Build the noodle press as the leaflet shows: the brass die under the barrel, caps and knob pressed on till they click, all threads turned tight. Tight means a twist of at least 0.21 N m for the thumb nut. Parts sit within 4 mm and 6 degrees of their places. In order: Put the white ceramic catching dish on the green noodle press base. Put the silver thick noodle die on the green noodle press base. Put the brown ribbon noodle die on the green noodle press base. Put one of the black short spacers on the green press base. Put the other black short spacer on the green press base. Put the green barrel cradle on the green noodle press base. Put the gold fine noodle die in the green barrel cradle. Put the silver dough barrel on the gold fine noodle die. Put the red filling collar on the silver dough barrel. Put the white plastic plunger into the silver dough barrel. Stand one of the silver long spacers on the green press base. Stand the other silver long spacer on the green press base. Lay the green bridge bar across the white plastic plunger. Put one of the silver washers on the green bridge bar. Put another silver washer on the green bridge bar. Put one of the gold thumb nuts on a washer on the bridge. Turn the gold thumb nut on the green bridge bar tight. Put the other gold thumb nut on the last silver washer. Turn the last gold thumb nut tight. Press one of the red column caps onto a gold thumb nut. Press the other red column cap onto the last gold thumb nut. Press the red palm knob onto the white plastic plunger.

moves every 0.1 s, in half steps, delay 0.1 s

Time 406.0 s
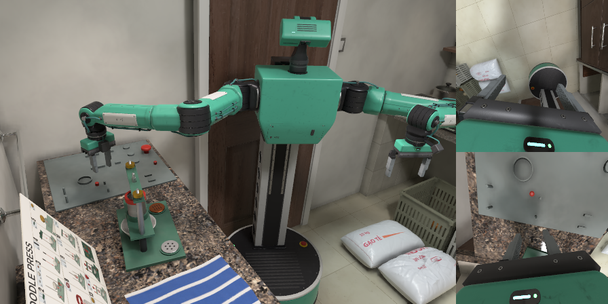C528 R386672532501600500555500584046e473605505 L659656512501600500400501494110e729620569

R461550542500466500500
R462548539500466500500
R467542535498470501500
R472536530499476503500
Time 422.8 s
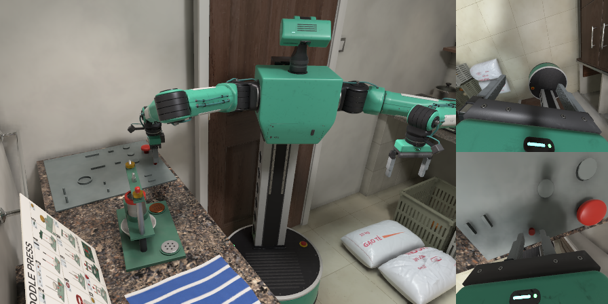C528 R424694590500600500470500595034e457599514 L659656512501600500400501494110e729620569

R501512502e498506501
Re502500499
hold
hold
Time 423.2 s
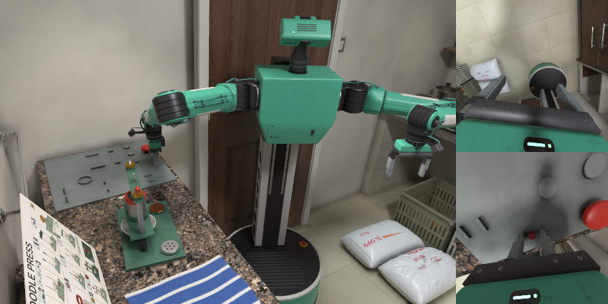C528 R424697590500600500470500595034e456600515 L659657512501600500400501494110e729620569

hold
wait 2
R501500502498500501466
hold
hold
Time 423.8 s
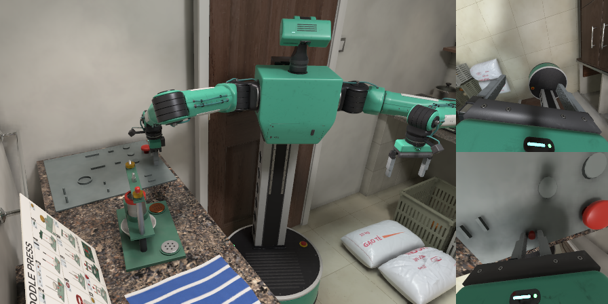C528 R424697590500600500470500595015e456600515 L659656512501600500400501494110e729620569

hold
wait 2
R501478502
R500456500
R501438489
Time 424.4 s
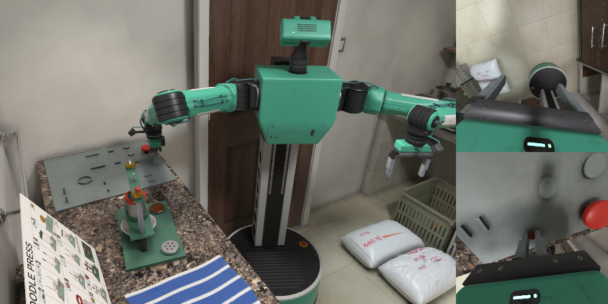C528 R424696590500600500470500595014e456599515 L659656512501600500400501494110e729620569

R502426479
R500424454
R499428431
R500436414499498498500
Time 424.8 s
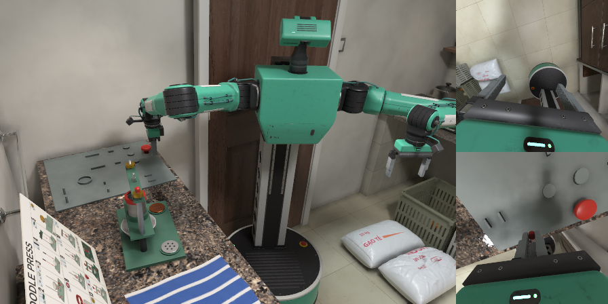C528 R424681584499600500470500595014e467592510 L659656512501600500400501494110e729620569

R499444410
R499446410500498500500
R499446410
R498446408500498500500
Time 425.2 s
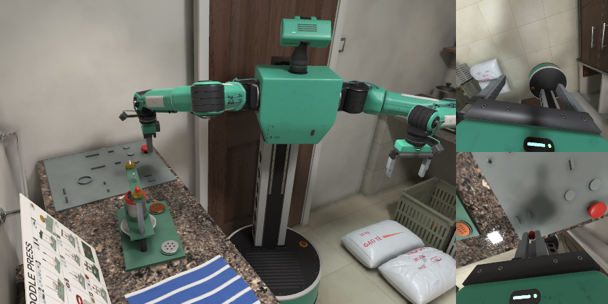C528 R425667565500600500469500595014e489587504 L659657512501600500400501494110e729620569

R498446408
R498446408497496499500
R498446408
R497446409498498501500
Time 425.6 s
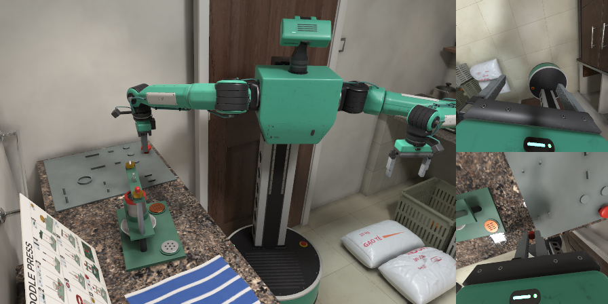C528 R425655544500600500467500594014e505584502 L659657512501600500400501494110e729620569

R497446409500498500500
R498446408
R499446410498498501500
R498448408498498501500
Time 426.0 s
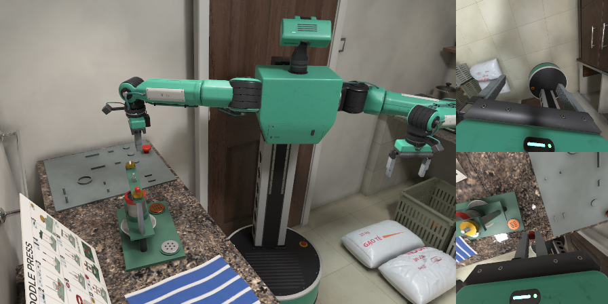C528 R425643523500600501466499594014e514583503 L659657512501600500400501494110e729620569

R498452408
R497464417499498498500
R497478430
R497500451498498501500
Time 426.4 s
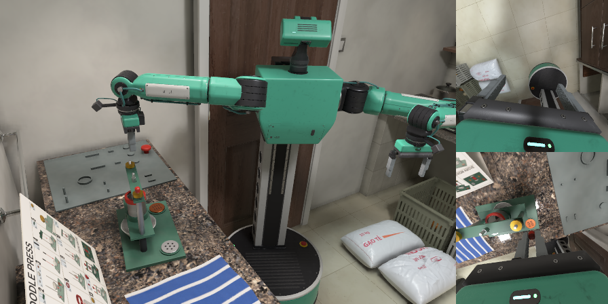C528 R425633503500600501464499593014e517582503 L659657512501600500400501494110e729620569

R498516473
R499514490
hold
hold
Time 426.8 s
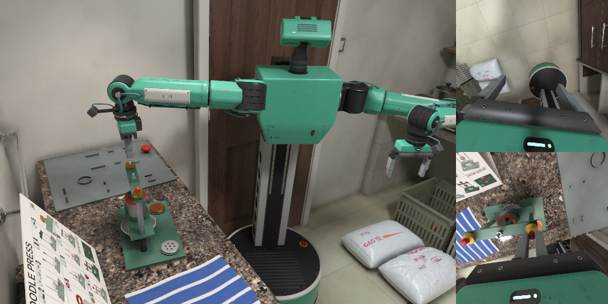C528 R425634496500600501464499593014e517584502 L659657512501600500400501494110e729620569

hold
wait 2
R497500503
hold
hold
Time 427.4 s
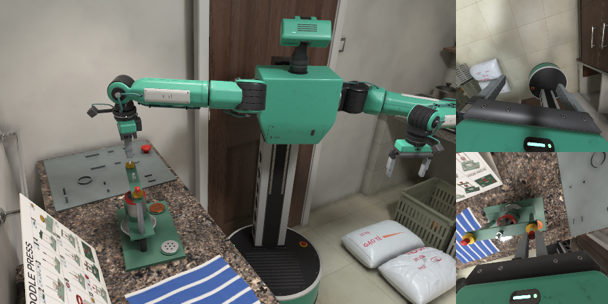C528 R425634496500600500464499593014e517584502 L659657512501600500400501494110e729620569

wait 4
R501502502
R501506502
R501508502
R501508502
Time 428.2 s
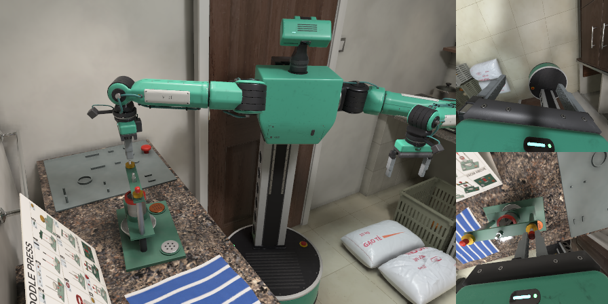C528 R425636496500600500464500593014e517585502 L659657512501600500400501494110e729620569

R501510502
R499510504
R499510504
R499508503
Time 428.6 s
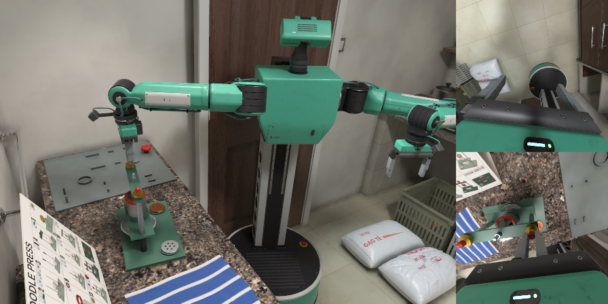C528 R425638496500600500464500593014e517585502 L659657512501600500400501494110e729620569

R499508503
R499510503
R501510502
R501508502
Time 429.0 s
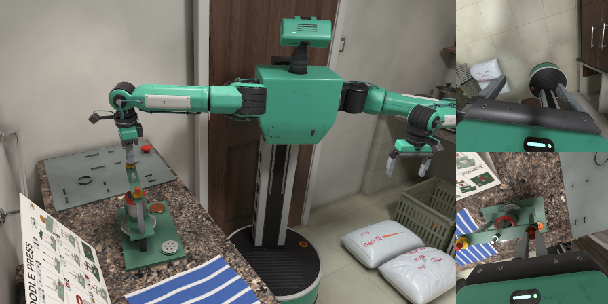C528 R425640496500600500464499593014e517587502 L659656512501600500400501494110e729620569

R499512503
R499516503
R499500503500500500500
hold
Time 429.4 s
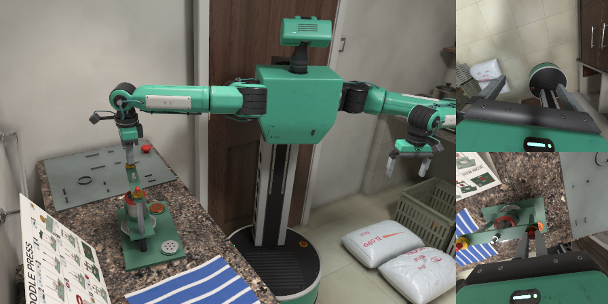C528 R425640496499600500464500593014e517587501 L659657512501600500400501494110e729620569

hold
hold
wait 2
R499496503499500498500
R499494503
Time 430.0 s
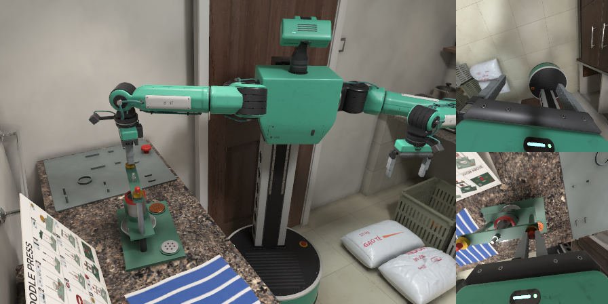C528 R425640496499600500464500593014e517587501 L659657512501600500400501494110e729620569

R499492503500500500500
hold
hold
R501498504
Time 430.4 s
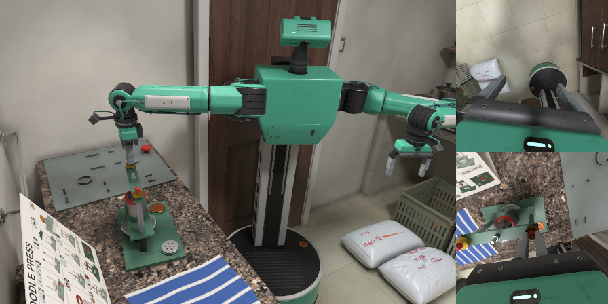C528 R425640496500600500464500593014e517587502 L659656512501600500400501494110e729620569

hold
hold
hold
R501498502
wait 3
R499498503500500500540
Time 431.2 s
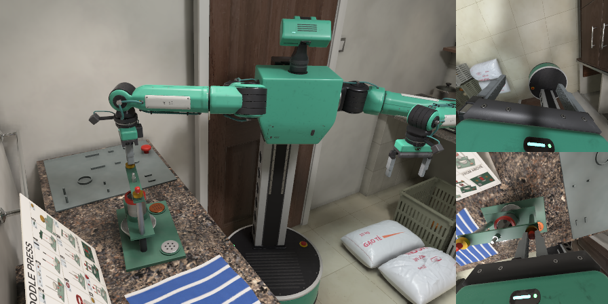C528 R425640496500600500464500593014e517587501 L659656512501600500400501494110e729620569

R499498503500500500540
R499498503500500500540
R501500502500500500526
hold
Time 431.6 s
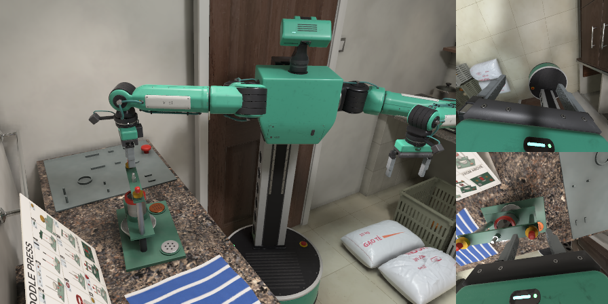C528 R425640496500600500464500593067e517587501 L659657512501600500400501494110e729620569

R499500503
R499494503
R499474503
R498452507
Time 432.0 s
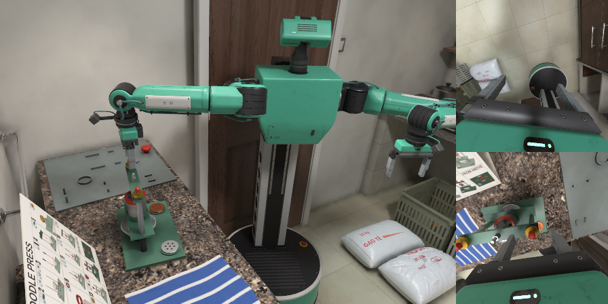C528 R425640496499600500464499593074e517587501 L659657512501600500400501494110e729620569

R495440525
R492446549
R488478577499502498500
R486514597
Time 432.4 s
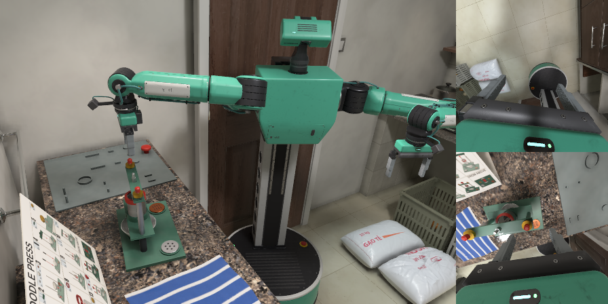C528 R424629501499600500464499593074e517581504 L659657512501600500400501494110e729620569

R485532605
R485534605502502499500
R485534605
R487536605501502502500
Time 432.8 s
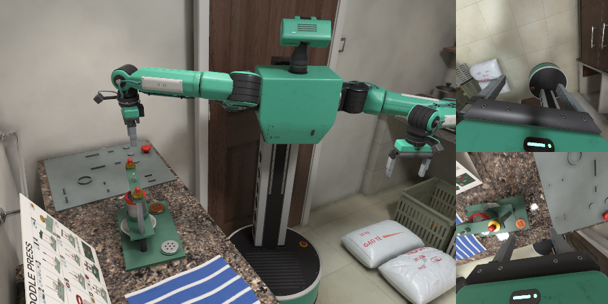C528 R421634522500600500465500594074e511579504 L659656512501600500400501494110e729620569

R487536605e456492506
R487536605500502500500
R487536605
R487534605502502499500
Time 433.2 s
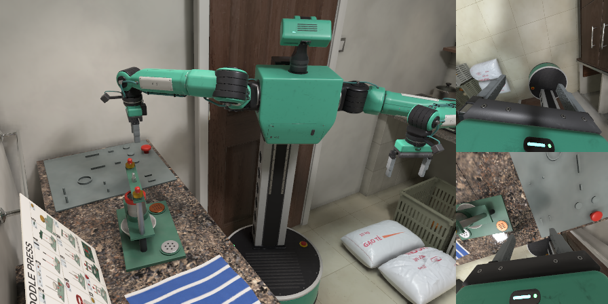C528 R418643548500600499466501594074e497577506 L659657512501600500400501494110e729620569

R487534605
R487536605
R486536603500502500500
R486534603
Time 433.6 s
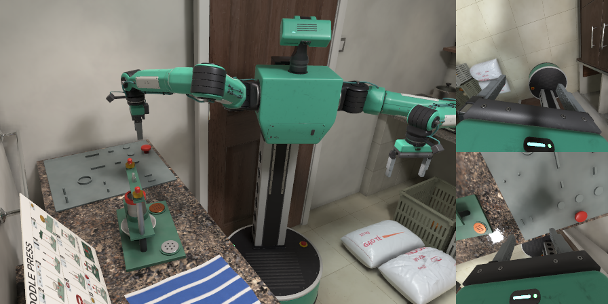C528 R415651570500600500467500594074e479575511 L659657512501600500400501494110e729620569

R487534605
R487536605503502501500
R486538603
R487542598500502500500
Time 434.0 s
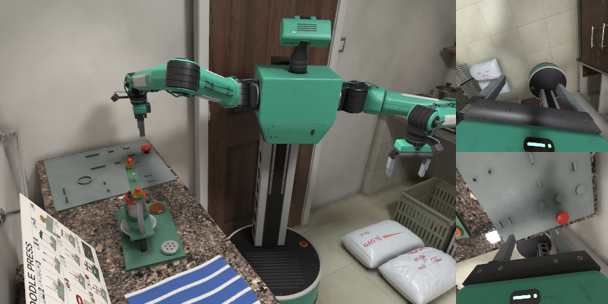C528 R412659592500600500468500595074e458576522 L659656512501600500400501494110e729620569

R489552593500502500500
R491562585
R493566563500502500500
R496564541
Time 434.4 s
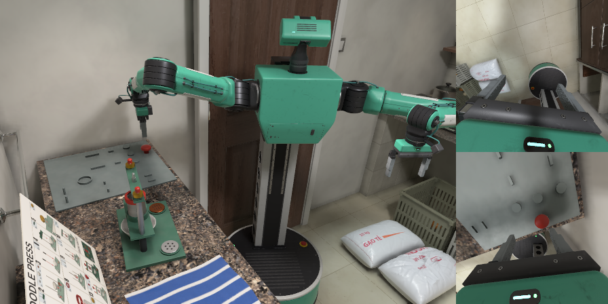C528 R409670610500600500469500595074e444579533 L659656512501600500400501494110e729620569

R499552523
R501536510
R501516504
R501504502
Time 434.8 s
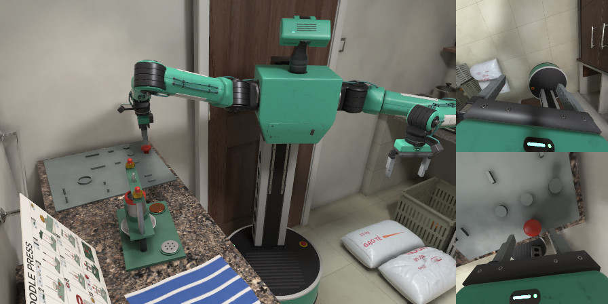C528 R408682615501600499470501595074e436583540 L659656512501600500400501494110e729620569

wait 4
R503498501
hold
hold
R503500501
R503512503
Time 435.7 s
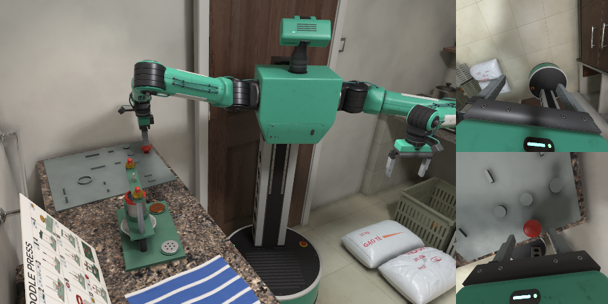C528 R409683615500600500470500595074e436583540 L659656512501600500400501494110e729620569

R505526503
R505538503
R503542503
R501536504
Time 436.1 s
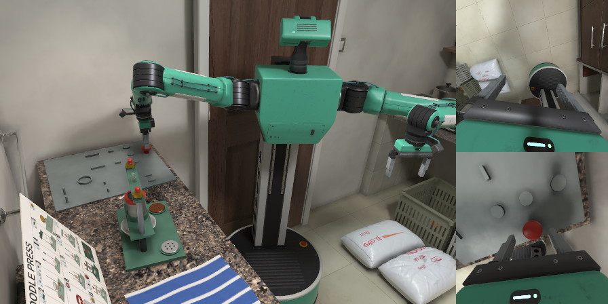C528 R409688615500600499470501595074e434585541 L659656512501600500400501494110e729620569

R501526504
R501514502
hold
hold
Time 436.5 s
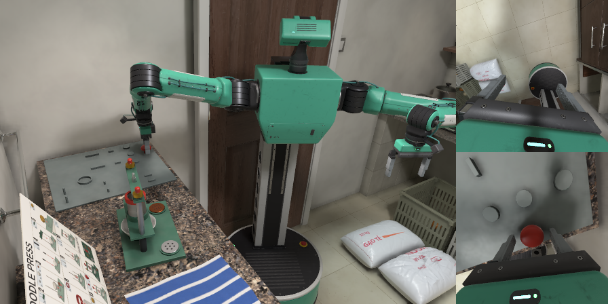C528 R409694616500600499470501595074e431587544 L659656512501600500400501494110e729620569

hold
R499498503500500500460
R499498503500500500460
R499500503500500500460
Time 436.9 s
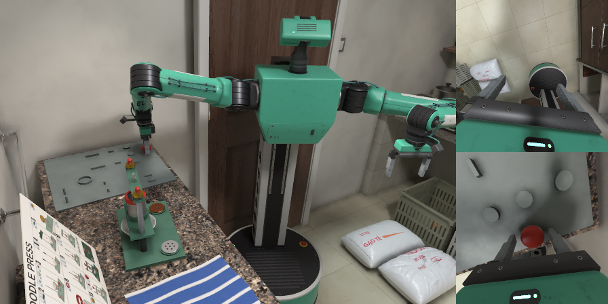C528 R409694616500600500470500595059e431587544 L659656512501600500400501494110e729620569

R501500502500500500460
R501500502500500500490
R501500502500500500490
R501500502500500500490
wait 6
R501480502
R500456500
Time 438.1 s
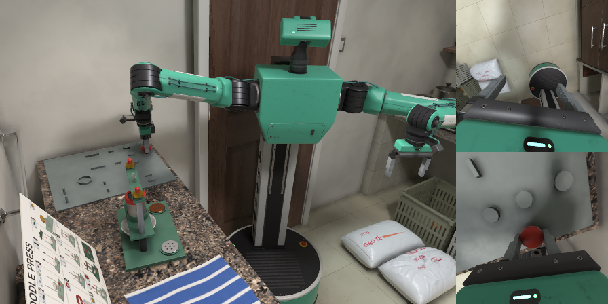C528 R409694616500600500470500595046e431587544 L659656512501600500400501494110e729620569

R501434491
R504422480
R510424453
R515434426
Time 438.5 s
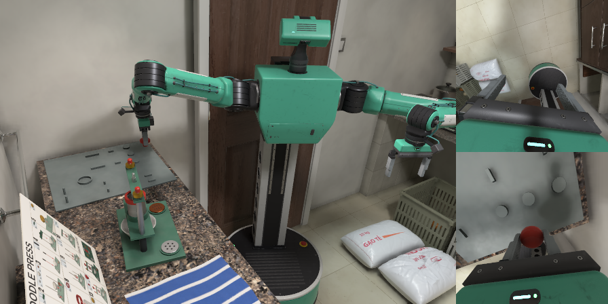C528 R409681613500600500470500595046e438582538 L659656512501600500400501494110e729620568

R516444411500498500500
R516452405
R516456403
R516456405
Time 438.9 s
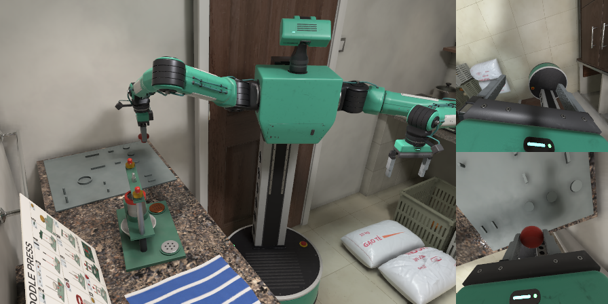C528 R413667592500600500469500595046e462575520 L659657512501600500400501494110e729620568

R516456405498498501500
R516456403
R516456403
R516456403499498498500
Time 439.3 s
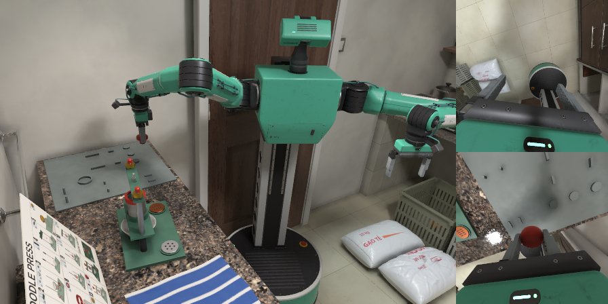C528 R416659573500600500468500595046e479573512 L659656512501600500400501494110e729620569

R516456403
R514456403498498501500
R516456403
R516456403
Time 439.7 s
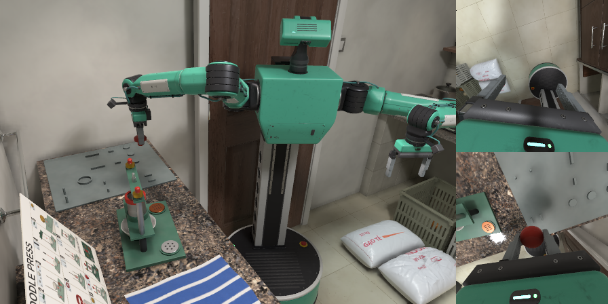C528 R420649551500600500467499594046e499574507 L659656512501600500400501494110e729620569

R516456403499498498500
R514458403
R513458402498498501500
R513456402
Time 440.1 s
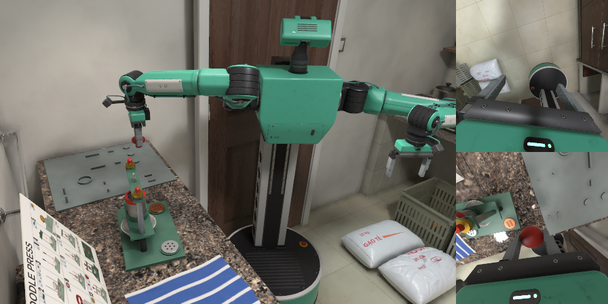C528 R424640529500600501466499594046e512575506 L659657512501600500400501494110e729620569

R514456403498498501500
R514456403
R516458403
R516460403497498499500
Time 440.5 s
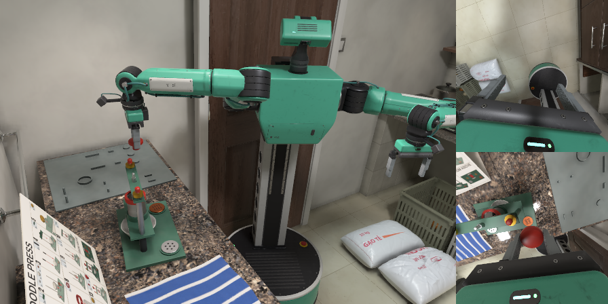C528 R428630507499600500465499594046e520576506 L659657512501600500400501494110e729620569

R515468401
R515478401
R512506419
R508532439498498501500
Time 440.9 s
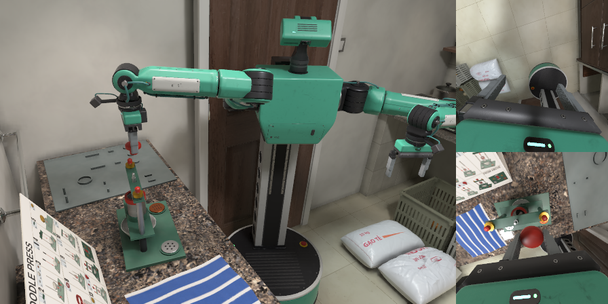C528 R432623485500600500465500594046e521578505 L659657512501600500400501494110e729620569

R502542466
R500536487
R498520501
R499506504
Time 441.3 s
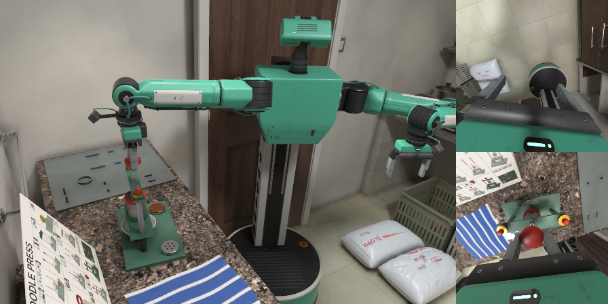C528 R433631476499600500464500593046e521583503 L659657512501600500400501494110e729620569

hold
hold
hold
hold
R497500503
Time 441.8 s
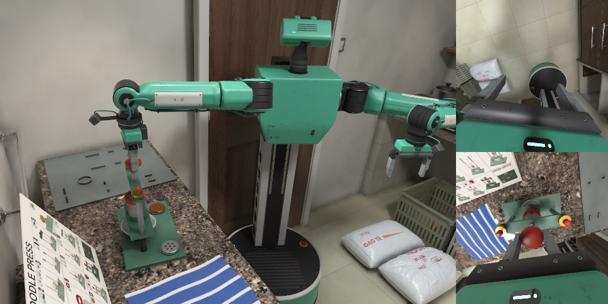C528 R433632476499600500464500593046e522583503 L659657512501600500400501494110e729620569

hold
R497498503
hold
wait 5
R498502501
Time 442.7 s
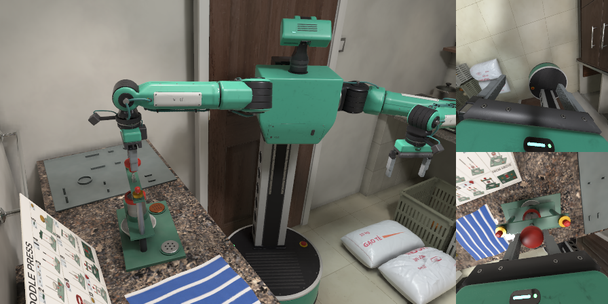C528 R433632476499600500464500593046e521583503 L659657512501600500400501494110e729620569

R498506501
R496508501
R497508503
R499508503
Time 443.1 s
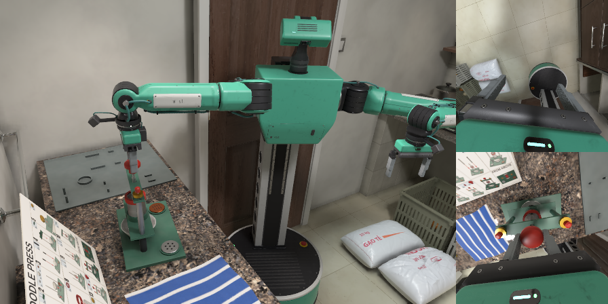C528 R432633476499600500464500593046e521584503 L659657512501600500400501494110e729620569

R499508503
R499508503
R499508503
R499508503
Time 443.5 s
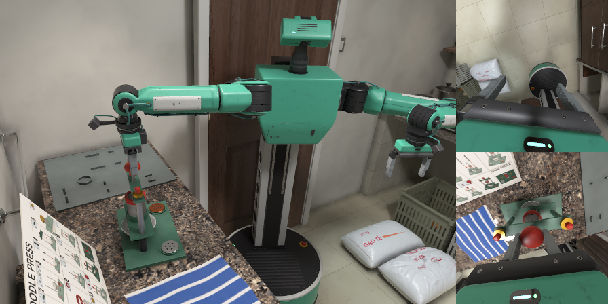C528 R432635476499600500464500593046e521585502 L659657512501600500400501494110e729620569

R499508503
R499508503
R499508503
R499508503
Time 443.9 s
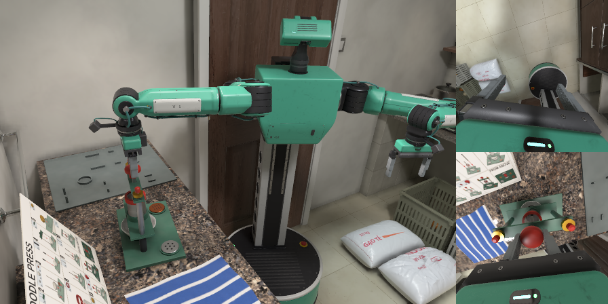C528 R432637476499600500464500593046e521586502 L659657512501600500400501494110e729620569

R499508503
R499512503
R499516503
R497520503e497504499
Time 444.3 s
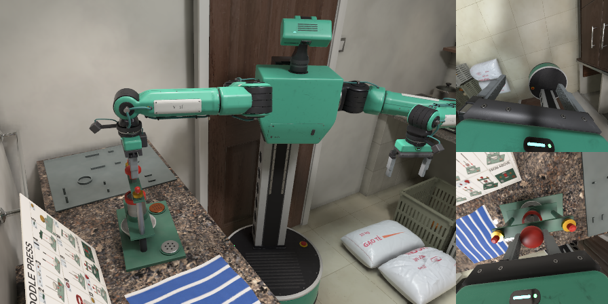C528 R432638476499600499464501593046e521586502 L659657512501600500400501494110e729620569

R496522501
R496500501e499506498
hold
hold
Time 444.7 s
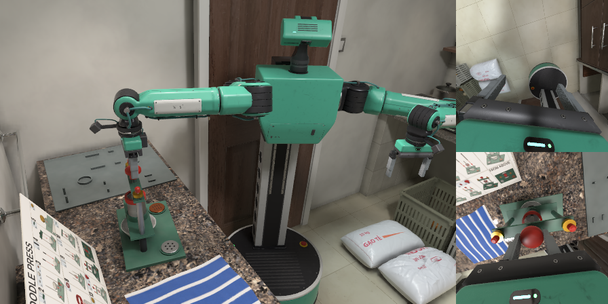C528 R432638476499600500464500593046e521586502 L659657512501600500400501494110e729620569

hold
hold
hold
R499496503
R499494503
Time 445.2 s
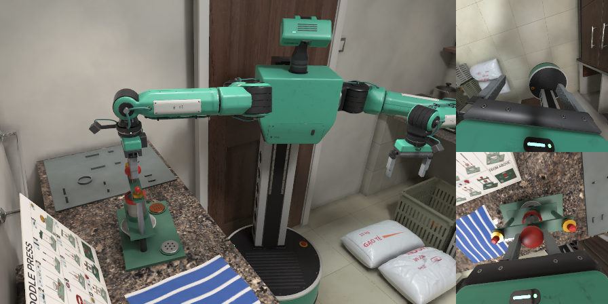C528 R432638476499600499464500593046e521586502 L659656512501600500400501494110e729620569

R499494503
hold
hold
hold
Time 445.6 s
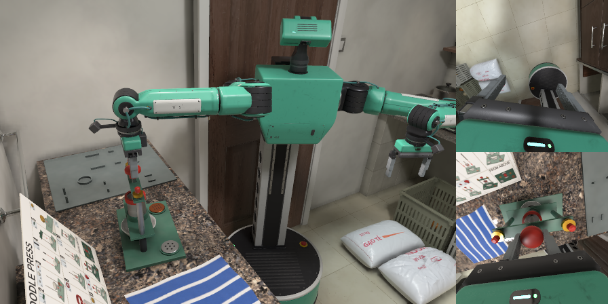C528 R432637476499600500464500593046e521586502 L659656512501600500400501494110e729620569

R499500503
R499502503
hold
hold
hold
